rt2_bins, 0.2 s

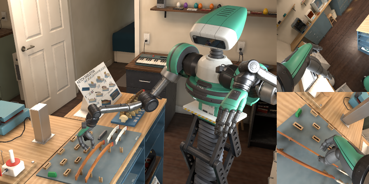R 526 -381 91, -15 27 -95, 49 -82 -31, 24, tips 15 25 124, 22 64 126, 6 64 125, -10 40 66, -22 39 59. L 370 335 486, -1 0 -100, -99 -16 1, 96, tips 15 12 123, 21 -106 124, 4 -106 125, -12 -107 122, -28 -104 102. Base. Camera 1248 894 1074, -59 -70 -42, -76 65 -1

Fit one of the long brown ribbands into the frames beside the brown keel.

0 128 128 128 128 128 128 189 128 127 128 128 126 128 128 126 127 128 128 128 128 128 128 128 128 128 128 128 128 0 128 128 128 128 128 128 128 128 128 128 128 128 128 128 128 128 128 128
